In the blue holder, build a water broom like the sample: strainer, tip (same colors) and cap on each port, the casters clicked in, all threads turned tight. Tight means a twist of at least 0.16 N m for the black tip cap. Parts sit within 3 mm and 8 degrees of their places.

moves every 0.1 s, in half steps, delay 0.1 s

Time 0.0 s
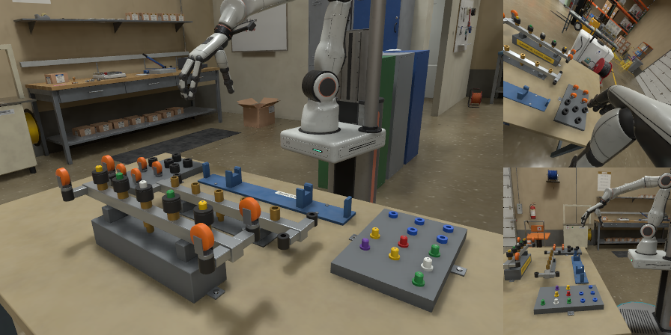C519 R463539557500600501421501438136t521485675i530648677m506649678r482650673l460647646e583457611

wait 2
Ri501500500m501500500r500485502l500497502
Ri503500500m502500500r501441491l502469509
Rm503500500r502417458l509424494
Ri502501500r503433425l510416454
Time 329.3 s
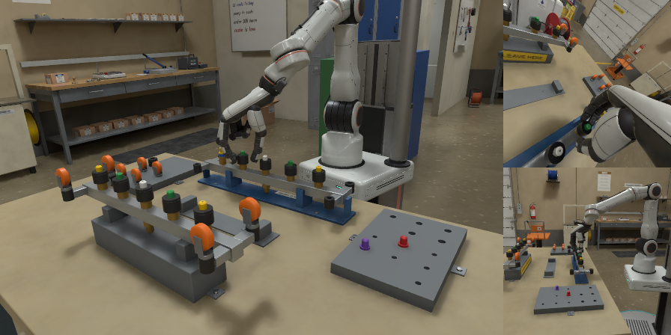C519 R491575485501600503400500507036t521538677i534595678m508596678r486557594l470555584e578477566

R502496504497434501500
R501496503496446499500
R499498504494456501500
R498498503496464502500
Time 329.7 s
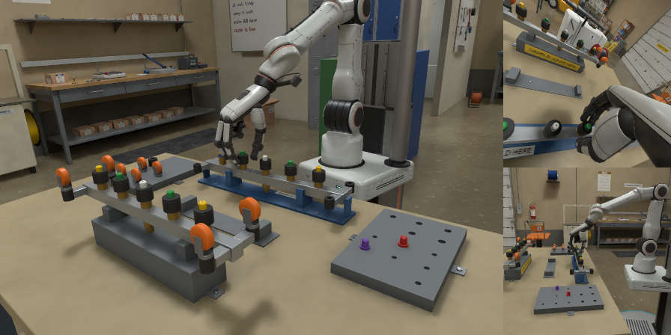C519 R491575485500600502410501457036t521538677i534595678m508596678r486557594l470555584e586478575

R498498503497468501500
R499498502498470499500
R499498502498470499500
R499498502497472501500
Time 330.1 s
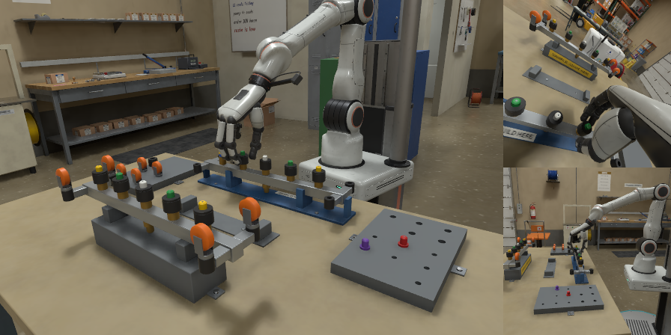C519 R491575486500600502421502439036t521538677i534595678m508596678r486557594l470555584e587478575

R498498503497472501500
R498498503498470499500
R499498502498470499500
R499500502498468499500
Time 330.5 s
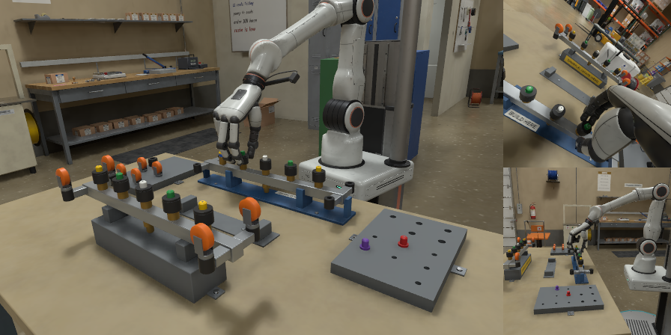C519 R491575486500600502437501423036t521538677i534595678m508596678r486557594l470555584e587478573

R499500502498466499500
R499498502498462499500
R499498502498458499500
R499500502499452497500
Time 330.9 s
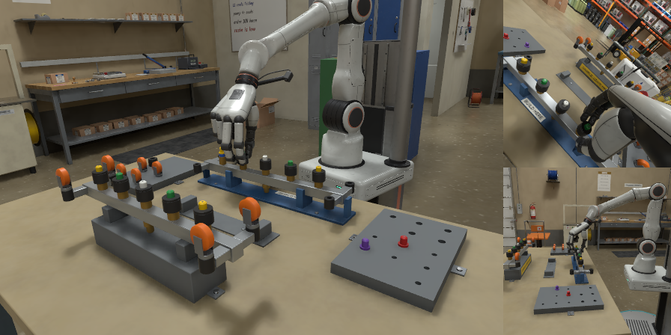C519 R491575486499600501465501406036t521538677i534595678m508596678r486557594l470555584e582478569

R497500501499448497500
R497500501499444497500
R499500502499446497500
R499500502501466498500
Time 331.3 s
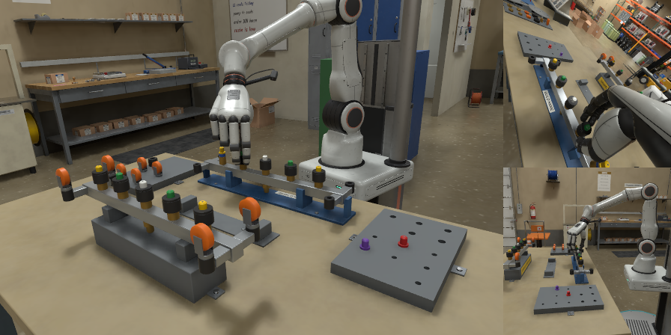C519 R491575486500600501505501400036t521538677i534595678m508596678r486557594l470555584e571478564

R501500503501488498500
hold
hold
R502500501501504498500t500503500i500497500m501497500
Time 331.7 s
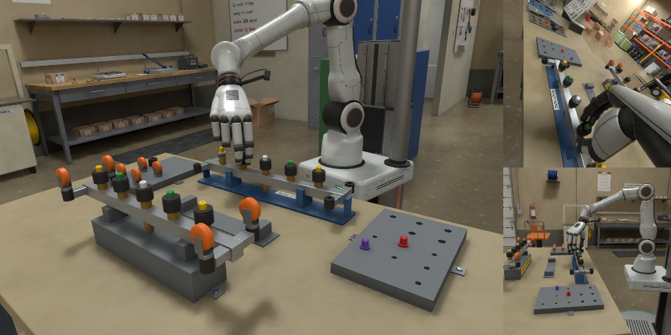C519 R491575486500600501510501401036t521538677i534595678m508596678r486557594l470555584e570478563

R502500501500506500500t500505500i500494500m501494500
R502500501500508500500
R501500503500508500500t500504500i500498500m500494500
R501500503500506500500t500504500m500499499
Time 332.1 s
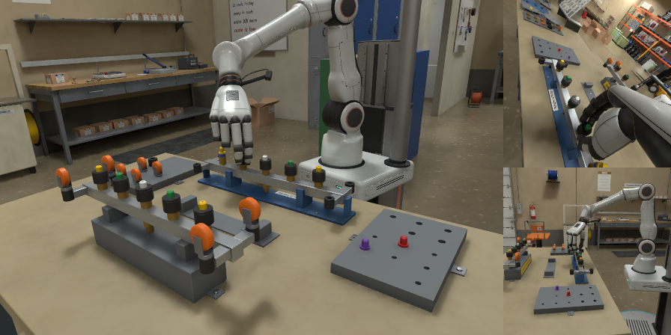C519 R491576486501600502505502400027t521543677i534591678m509591679r486557594l470555584e570478563

R501498503500510500500t500504500
R501498503500526500500t500503499i499496499m499495498
R501498503499544502500t501513496i498491498m499489497r500500497l500501497
R503498502499550502500t502521493i498487496m499486495r500500496l501500496
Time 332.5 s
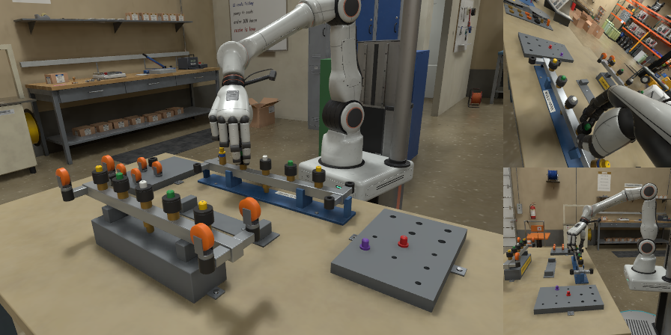C519 R491576486501600502491502400024t521545677i534590678m509590678r486557593l470555584e573478565

R503498502501550503500t503524492i498486496m499487495r500500496l501501496
R503498502501546503500t503526491i498485495m499486494r500500496l501501496
R502498504499542502500t503527490m500485494r500500496
R502498504500538500500r500501496l500501497
